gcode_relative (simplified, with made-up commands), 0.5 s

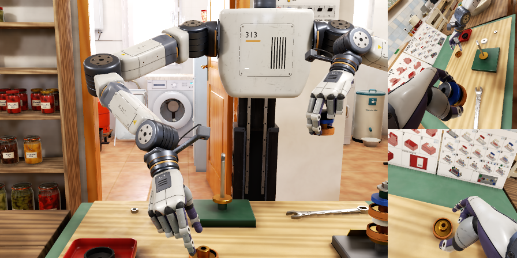R 657 -192 64, 5 42 -90, 99 -10 0, 51, tips 15 1 125, 15 92 126, 6 43 74, -10 40 66, -21 39 60. L 408 106 235, 0 0 -100, -76 66 0, 51, tips 16 -13 124, 24 -79 126, 6 -79 126, -10 -43 56, -22 -42 51. Base. Camera 1378 -158 423, -98 -5 -20, -5 100 0

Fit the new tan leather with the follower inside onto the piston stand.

T1 G91 G1 X1.3 Y13.6 Z-30.1 A-0.4 B0.0 C0.2 S51.5
T2 G91 G1 X0.0 Y0.0 Z0.0 A0.0 B0.0 C0.0 S36.5
